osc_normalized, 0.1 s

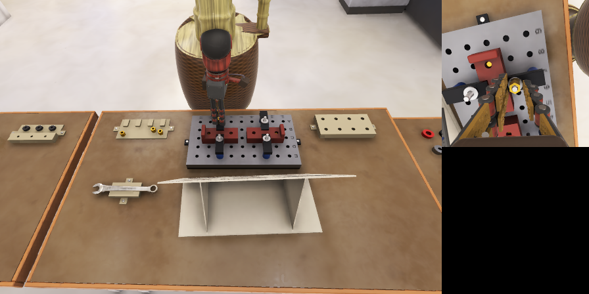R 384 23 102, -1 0 -100, -99 17 1, 25. Base. Camera 958 61 709, -59 -4 -81, -2 100 -4

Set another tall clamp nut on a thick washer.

[0.005, -0.007, 0.031, 0.000, 0.000, 0.000, 0.61, 0.000, 0.000, 0.000]
